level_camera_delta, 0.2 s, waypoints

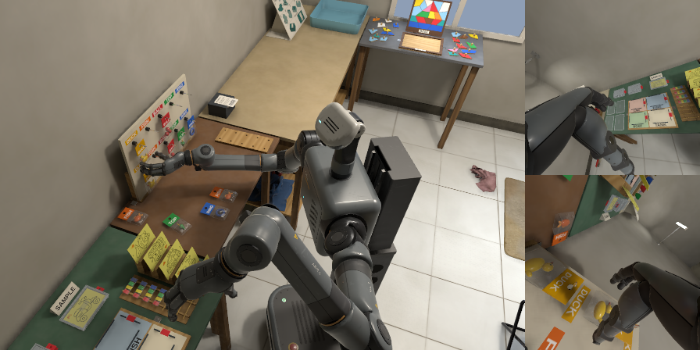R -433 1095 1139, -94 0 35, -35 -2 -94, 87, tips 17 -5 124, 28 98 125, 6 98 125, -17 98 122. L -110 744 379, 0 100 0, 99 0 15, 96, tips 17 13 122, 29 -106 123, 6 -107 125, -18 -107 121. Base. Camera 2098, 1 71 70, 100 -1 0

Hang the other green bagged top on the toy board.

R519509485483507503501t500499500i500501500m500501500r500501500 L500500500
